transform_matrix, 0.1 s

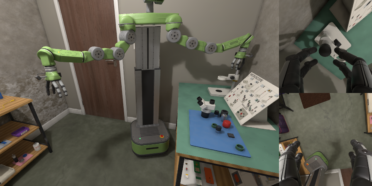R 432 -696 998, 15 2 -99, -58 -81 -10, 126, tips 18 -74 147, 18 74 147, -18 74 147, -18 -74 147. L 165 806 1026, -6 -2 -100, 38 -93 0, 44, tips 19 30 147, 18 -30 147, -18 -29 146, -18 29 147. Base. Camera 1268 -224 1348, -90 9 -42, 11 99 -3
right matrix: 0.803 -0.578 0.146 0.432 -0.587 -0.809 0.023 -0.696 0.105 -0.104 -0.989 0.998; gripper: 0.126; thumb: 0.018 -0.074 0.147; index: 0.018 0.074 0.147; middle: -0.018 0.074 0.147; ring: -0.018 -0.074 0.147
left matrix: 0.924 0.378 -0.063 0.165 0.377 -0.926 -0.023 0.806 -0.067 -0.002 -0.998 1.026; gripper: 0.044; thumb: 0.019 0.030 0.147; index: 0.018 -0.030 0.147; middle: -0.018 -0.029 0.146; ring: -0.018 0.029 0.147
base: 0.000 0.000 0.000

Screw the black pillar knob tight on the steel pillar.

right matrix: 0.803 -0.578 0.147 0.432 -0.587 -0.809 0.023 -0.696 0.105 -0.105 -0.989 0.998
left matrix: 0.925 0.374 -0.063 0.165 0.374 -0.927 -0.023 0.806 -0.067 -0.002 -0.998 1.026; gripper: 0.036; thumb: 0.019 0.024 0.147; index: 0.018 -0.024 0.147; middle: -0.018 -0.024 0.146; ring: -0.018 0.023 0.147
